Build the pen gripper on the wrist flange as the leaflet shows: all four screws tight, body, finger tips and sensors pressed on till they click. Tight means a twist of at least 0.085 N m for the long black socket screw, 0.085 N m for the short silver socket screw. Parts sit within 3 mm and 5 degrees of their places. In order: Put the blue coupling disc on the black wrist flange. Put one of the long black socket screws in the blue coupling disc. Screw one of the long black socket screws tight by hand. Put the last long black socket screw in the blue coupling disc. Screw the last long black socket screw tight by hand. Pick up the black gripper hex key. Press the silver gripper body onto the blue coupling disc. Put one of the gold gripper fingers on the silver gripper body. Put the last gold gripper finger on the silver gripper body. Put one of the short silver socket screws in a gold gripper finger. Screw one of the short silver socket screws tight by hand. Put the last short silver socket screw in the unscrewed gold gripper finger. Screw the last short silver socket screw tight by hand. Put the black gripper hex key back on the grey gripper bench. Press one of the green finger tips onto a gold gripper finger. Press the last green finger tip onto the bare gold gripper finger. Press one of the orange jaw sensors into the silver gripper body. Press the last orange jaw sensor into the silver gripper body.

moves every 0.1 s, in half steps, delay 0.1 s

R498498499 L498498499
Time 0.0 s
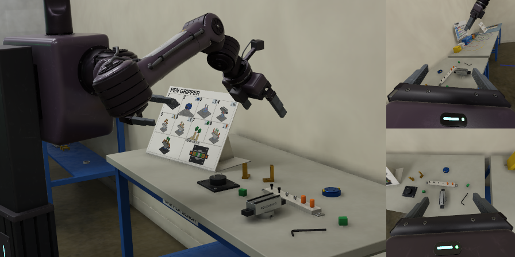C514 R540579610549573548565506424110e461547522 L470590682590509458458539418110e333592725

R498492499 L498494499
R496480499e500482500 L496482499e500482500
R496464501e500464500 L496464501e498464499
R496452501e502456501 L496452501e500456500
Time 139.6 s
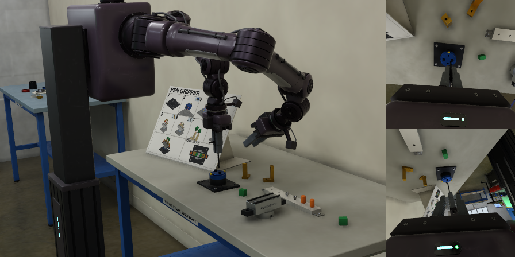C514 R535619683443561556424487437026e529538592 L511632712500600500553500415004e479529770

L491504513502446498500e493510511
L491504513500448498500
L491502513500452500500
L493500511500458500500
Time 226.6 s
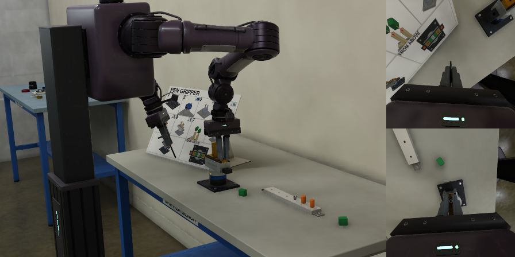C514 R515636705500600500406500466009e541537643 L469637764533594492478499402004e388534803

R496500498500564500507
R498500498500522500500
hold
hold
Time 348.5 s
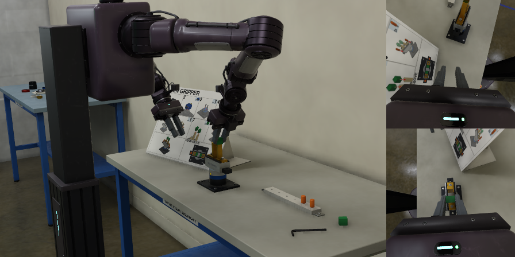C514 R512623711475584548589500546022e539532610 L479628761539582458427500432023e388533803

hold
hold
hold
R498504498
R498508498
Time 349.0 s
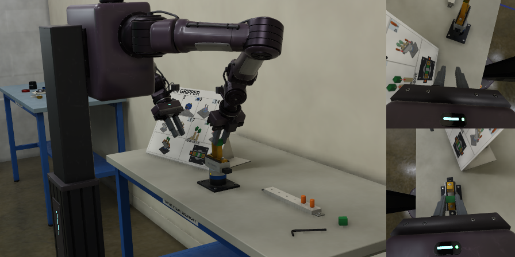C514 R512624711476584548589500546022e539533610 L479628761539582458427500432023e388533803

R498510498
R498512498
R498512498
R498512498
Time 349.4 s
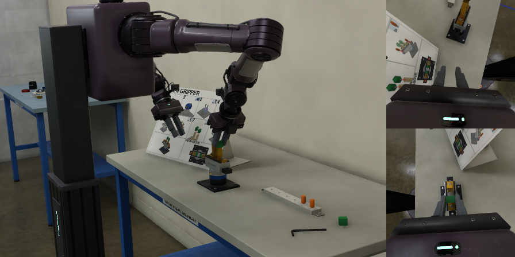C514 R512626711476584548589500546022e539534611 L479628761539582458427500432023e388533803

R498514498
R498516498
hold
hold
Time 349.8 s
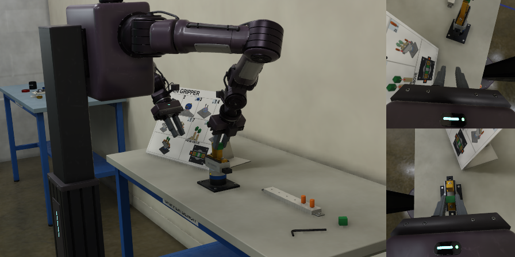C514 R512627711476584548589499546022e539535611 L479628761539582458427500432023e388533803

R498504498
R498502498
R498498498
hold
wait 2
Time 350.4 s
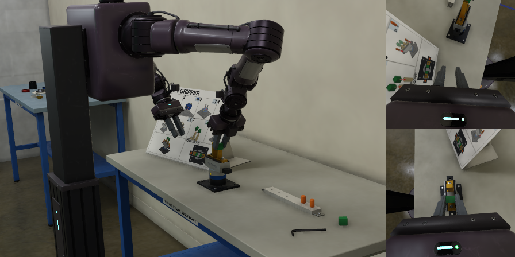C514 R512627711475584548589500546022e539535611 L479628761539582458427499432023e388533803

hold
R498496498500500500515
R498496498500500500508
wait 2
R498500498
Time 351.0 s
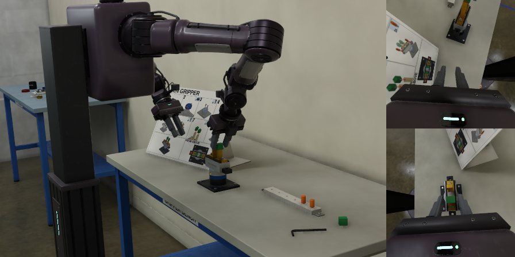C514 R512627711476584548589500546036e539534611 L479628761539582458427500432023e388533803

hold
R500496496
R501486494
R508472485498504500512
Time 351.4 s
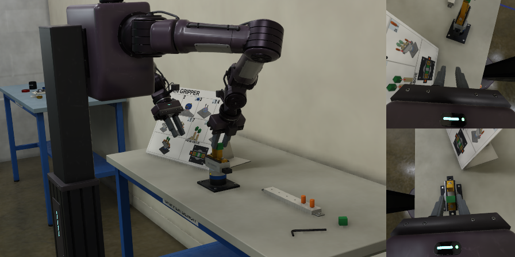C514 R512627711476584548589500546030e539534611 L479628761539582458427500432023e388533803

R517458470494514499500
R531462451488528501500
R543484432482540500500e481478452
R550502423480548498500e478486456
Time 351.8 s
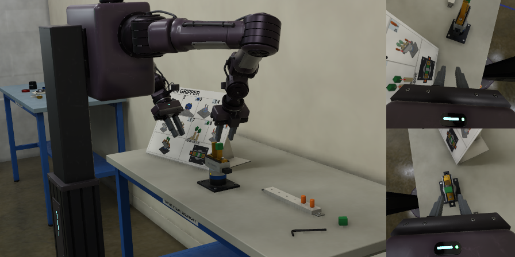C514 R518619703483588545595503531041e536530604 L479628761539582458427500432023e388533803

R552512421482550496500e474494455
R554518421484550496500
R554520421486548495500
R554522421489548493500
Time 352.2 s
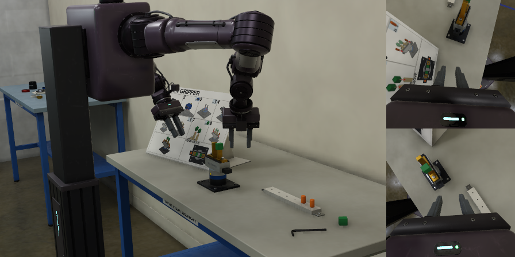C514 R530622686501593537600502493042e530529592 L479628761539582458427500432023e388533803

R555524419491548491500
R555524419495548491500
R555524419497548492500
R555526419497548490500
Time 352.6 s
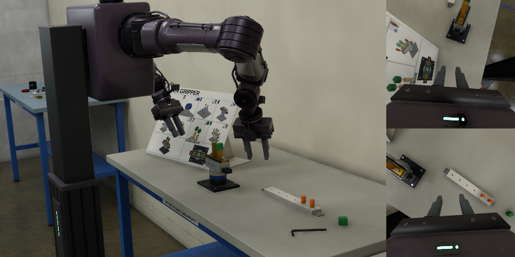C514 R542628668518594528590495457042e522531582 L479628761539582458427500432023e388533803

R555526419499546488500
R556526421501546486500
R554526421504548484500
R554526423508546485500
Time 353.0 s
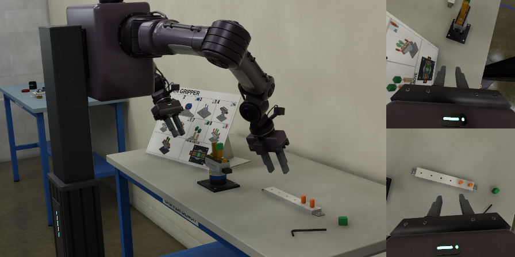C514 R555634651535592518568488428042e513532574 L479628761539582458427500432023e388533803

R554524423510546483500
R554526423510546481500
R554526425512546481500
R555526431514544479500
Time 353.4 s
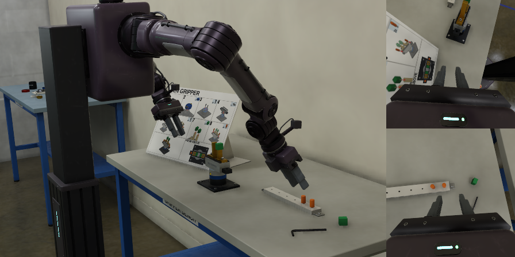C514 R568640633552585509537488408042e508533570 L479628760539582458427500432023e388533803

R555526435516542478500
R548526445516536480500
R543524458514530483500
R533522473511520487500
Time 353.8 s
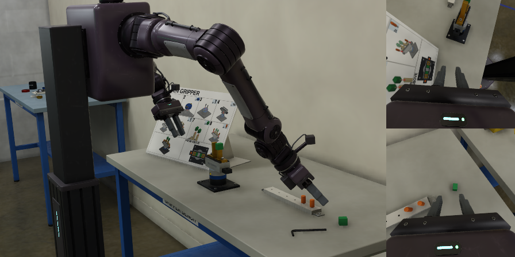C514 R580646620565576501506496400042e509535571 L479628760539582458427500432023e388533803

R523518488507510493500
R512512497502504496500
R504504500500502498500
hold
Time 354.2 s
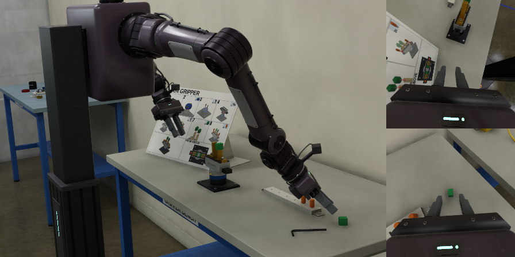C514 R585650617569573499498500400042e513537575 L479628760539582458427500432023e388533803

R498498500
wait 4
R498498502
hold
hold
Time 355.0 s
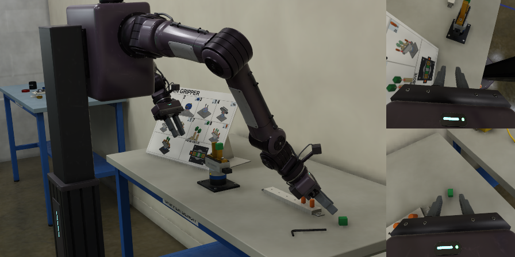C514 R585650618569573499498500400042e514538575 L479628760539582458427500432023e388533803

hold
R506506501500502500500
R514516501e513516513
R524528500500504500500
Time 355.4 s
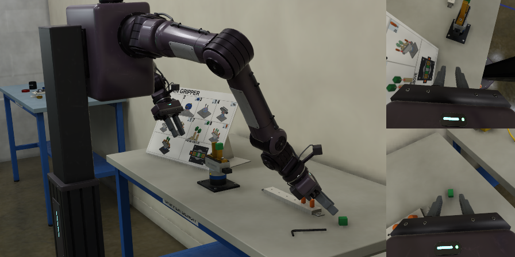C514 R585651618569573498498500400042e515538576 L479628760539582458427500432023e388533803

R530536499
R530528501500502500500
R518520498
R508510497
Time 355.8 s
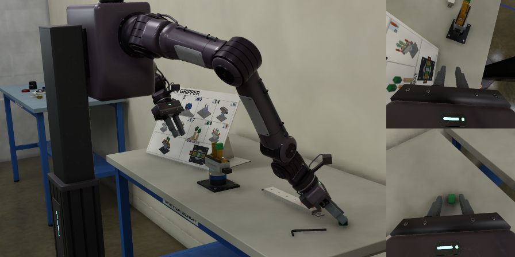C514 R592658618569573497496500400042e519543581 L479628761539582458427500432023e388533803

R502504498
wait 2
R498498500500500500460
R500498500500500500460
R498498500500500500460
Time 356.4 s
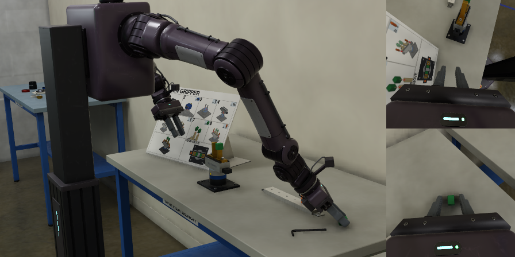C514 R593659618569573497495500400042e520544582 L479628760539582458427500432023e388533803

hold
R498498500500500500462
hold
hold
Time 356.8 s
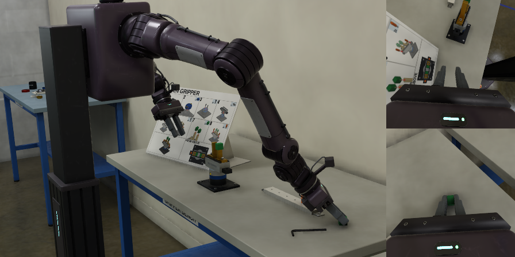C514 R593659618568573497495500400016e520544582 L479628760539582458427500432023e388533803

hold
R498496500
R498488500
R496478504
R482462520500496498500
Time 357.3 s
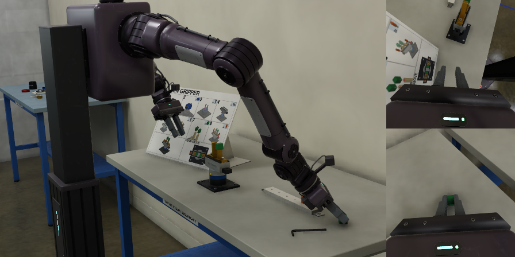C514 R593658618568573497495500400016e520544582 L479628760539582458427500432023e388533803

R466450539500492498500
R452448557500490500500
R442450570500488500500
R438456576500488500500
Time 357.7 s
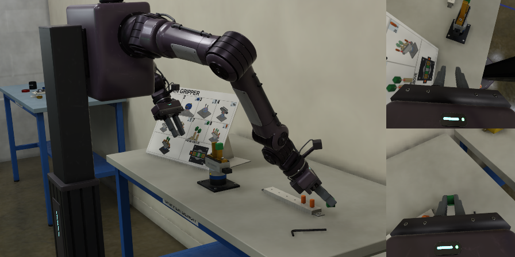C514 R587649626569573500500500400015e516540577 L479628760539582458427500432023e388533803

R436462576500488500500
R436464576500488500500
R436466576500490500500e515498512
R436468578500490500500
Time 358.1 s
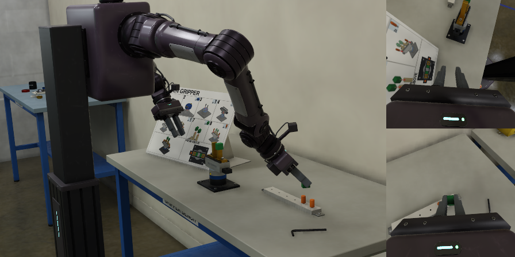C514 R571639645568573507511500401015e515538576 L479628761539582458427500432023e388533803

R435468580500488500500
R434470578500488500500
R434470578500490500500
R436470578500490500500
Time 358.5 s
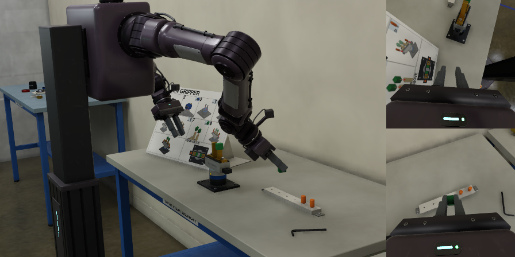C514 R558633660567573512518500402015e519540580 L479628761539582458427500432023e388533803

R436472576500490500500
R436474574500490500500
R438476570500490500500
R438476570500490500500
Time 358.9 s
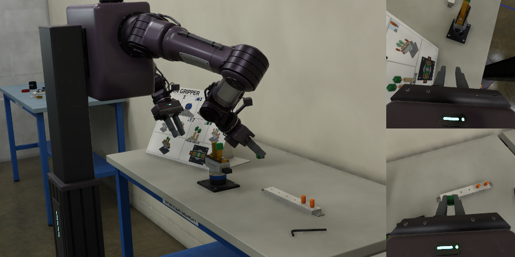C514 R543626680566573518527500404016e525548589 L479628761539582458427499432023e388533803

R436474572500490500500
R436472576502490498500
R435472580502490498500
R435476580500488500500
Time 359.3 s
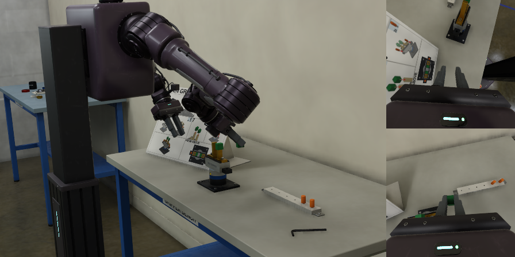C514 R530621694565573523533500406015e520569598 L479628760539582458427500432023e388533803

R434480578500488500500
R436484574502488500500
R441492568502488500500
R457506546500490500500
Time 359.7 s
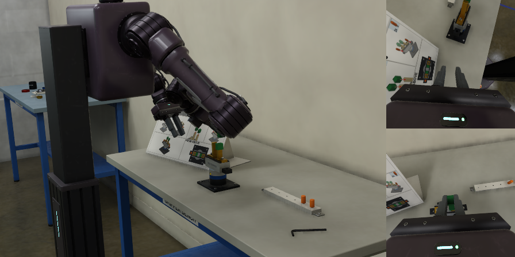C514 R514617714562573529542500409015e517582615 L479628761539582458427500432023e388533803

R480520522500494500500
R493520505
R498510500
R498504498
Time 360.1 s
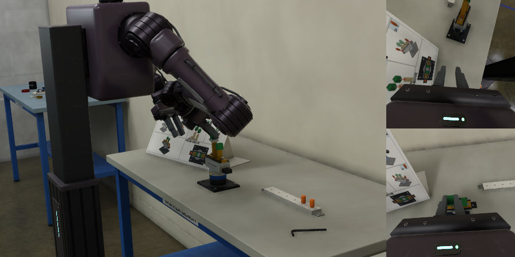C514 R510620719561573531546500411015e518584624 L479628761539582458427500432023e388533803

hold
hold
hold
hold
hold
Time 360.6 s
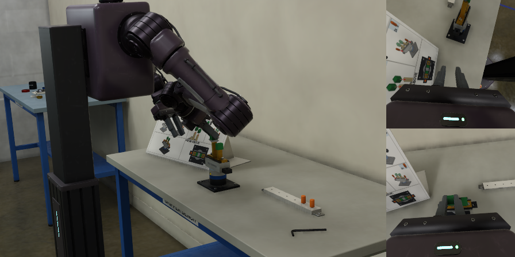C514 R510620719561573531546500411015e518584624 L479628761539582458427500431023e388533803

hold
R501500494
hold
hold
R498498496
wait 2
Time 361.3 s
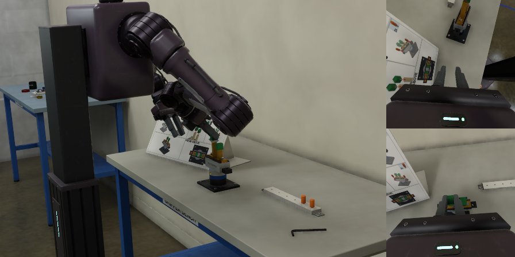C514 R510620718561573531546500411015e518583623 L479628761539582458427500432023e388533803

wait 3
R500502498
R500506498
R498508498
R498508498
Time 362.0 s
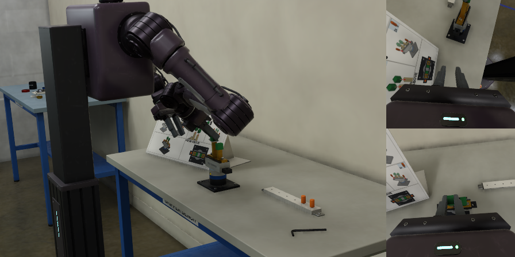C514 R510621718561573531546500411015e519583623 L479628761539582458427500432023e388533803

R498508498
R498508496
R500506496
hold
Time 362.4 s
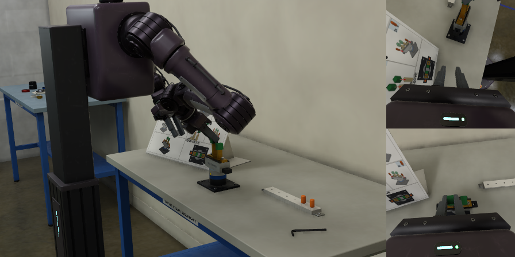C514 R510623718561573531546500411015e520582624 L479628761539582458427500432023e388533803

hold
hold
R498504498
R498510498
R500512498
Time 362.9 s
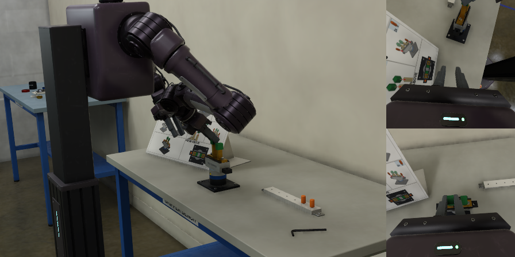C514 R510624718561573531546500411015e520582624 L479628761539582458427500431023e388533803

R500510498
R498510498
R498512498
R500516498
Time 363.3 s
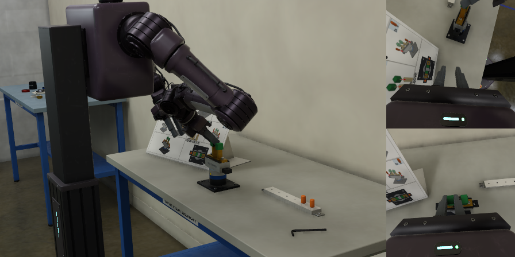C514 R510626718561572531546500411015e521581625 L479628761539582458427500432023e388533803

R500516498
hold
hold
R498506498
R498502498
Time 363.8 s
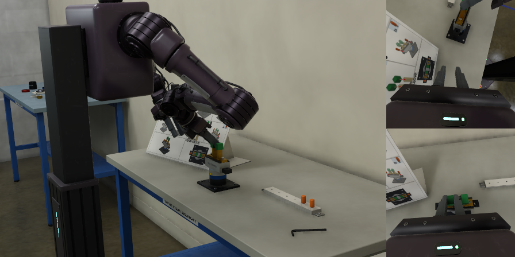C514 R510627718562572532546500411015e522580626 L479628761539582458427500432023e388533803

R498500498
R498498498
hold
hold
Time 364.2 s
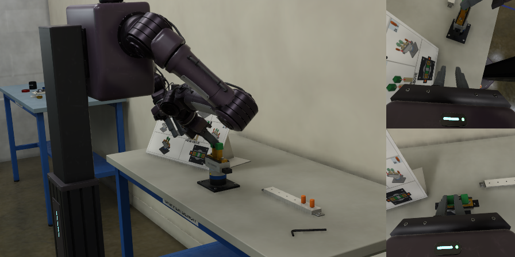C514 R510627718561573531546500411015e522580626 L479628761539582458427499432023e388533803

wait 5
R498498498500500500514
R498498498500500500509
hold
hold
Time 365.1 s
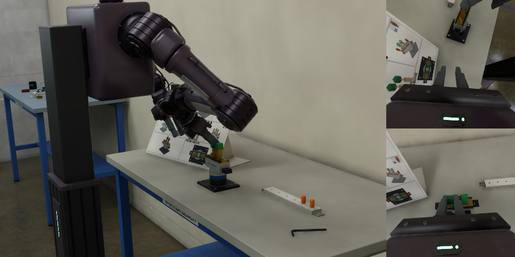C514 R510627718561573531546500411015e521581626 L479628761539582458427500432023e388533803

R498498498
hold
R498494498
R496488496
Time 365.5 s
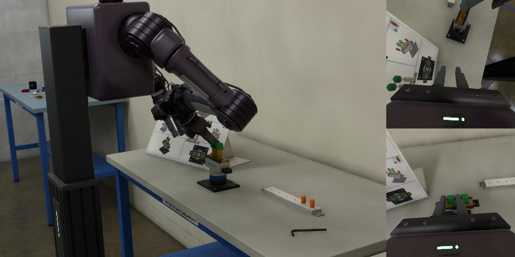C514 R510627719561573531546500411024e521581626 L479628761539582458427500431023e388533803

R493474485500502500508
R495456469500504502500
R511458449500506502500
R536482427500506504500
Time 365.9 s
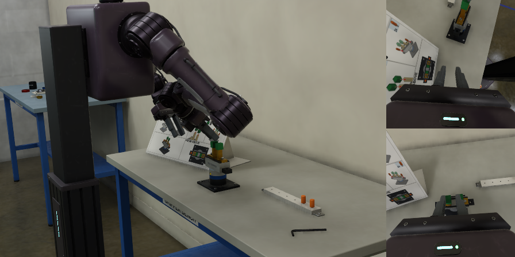C514 R510620714561574530544500410024e518584621 L479628761539582458427499432023e388533803

R555504415499508506500
R563516414499510506500
R563520418498508504500
R561524420498508504500
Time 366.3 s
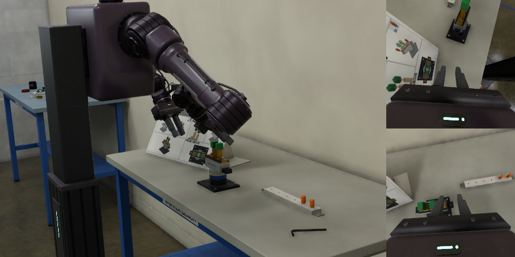C514 R522621697559576525538501408032e515577600 L479628760539582458427500432023e388533803

R561526420500508504500
R562526422500508504500
R562528422498508504500
R560532422498508504500
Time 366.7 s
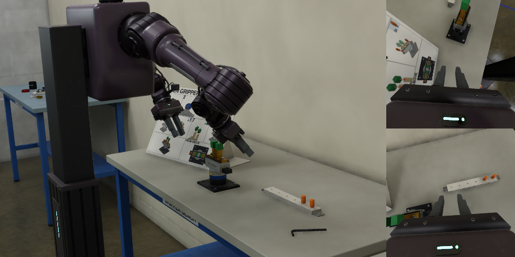C514 R536627680558579521533501405032e515561584 L479628761539582458427500431023e388533803

R562532422498508504500
R562532424500508504500
R562534428500508504500
R561536432498508504500
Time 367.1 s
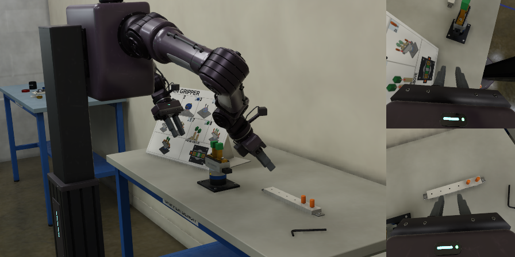C514 R549633665557580517527501404032e512548576 L479628761539582458427500432023e388533803

R556536443498508504500
R549534457498506504500
R535530473500504502500
R521522488
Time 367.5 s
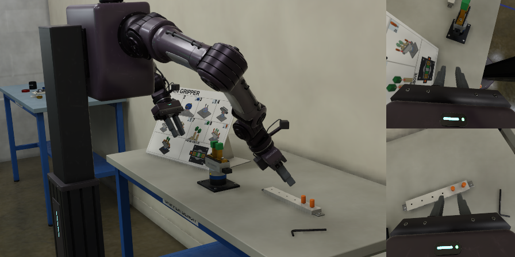C514 R563642652555582512522500402032e511545574 L479628761539582458427500432023e388533803

R508514497
R502506500
R500502502
hold
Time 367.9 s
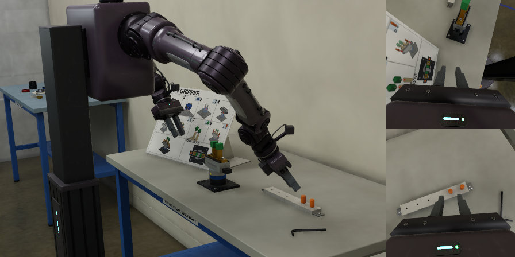C514 R565645651555582512521500402032e511547575 L479628761539582458427500432023e388533803

hold
hold
R504508500
R512518501
R520532504
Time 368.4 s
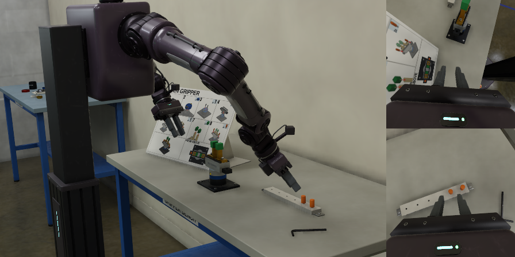C514 R565646651555582512521500402032e511548576 L479628761539582458427500432023e388533803

R523540506498500502500
R522534504
R516522504
R508512501
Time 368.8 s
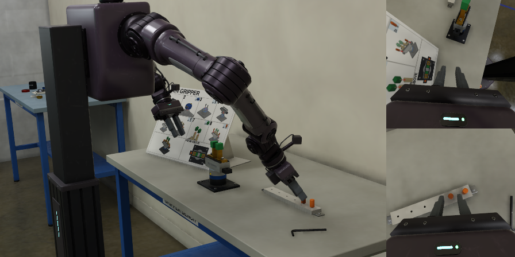C514 R570653653555583511521499402032e513554579 L479628761539582458427500431023e388533803

R502504500502500498468
hold
hold
hold
